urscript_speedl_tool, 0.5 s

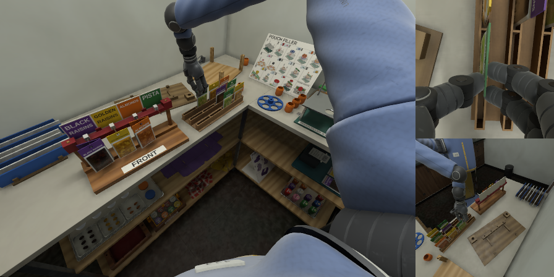R -51 499 800, 14 98 13, 70 -1 -71, 0, tips 0 -10 176, 15 11 177, -15 10 178. Base. Camera 635, 0 74 68, 100 0 0

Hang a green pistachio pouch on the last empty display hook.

speedl(in_tool([-0.002, 0.009, -0.102, 0.00, 0.00, 0.02]), a=5)
rq_move(255)
set_thumb([0.000, 0.000, 0.000])
set_index([0.000, 0.000, 0.000])
set_middle([0.000, 0.000, 0.000])
set_base([0.000, 0.000, 0.000])
